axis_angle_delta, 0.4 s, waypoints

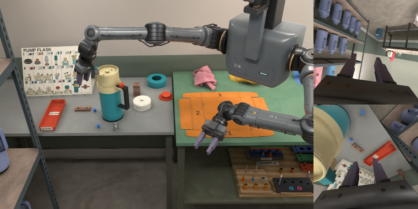R 548 -701 1008, 2 -35 -94, 100 6 0, 38. L 537 19 924, 92 0 -39, 0 100 0, 49. Base. Camera 1463 543 1876, -63 -52 -57, -62 78 -3

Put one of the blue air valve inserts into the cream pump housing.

right position: 1.2 6.4 -15.2; rotation: 0.15 -0.09 0.99 3.0
left position: 0.0 0.0 0.0
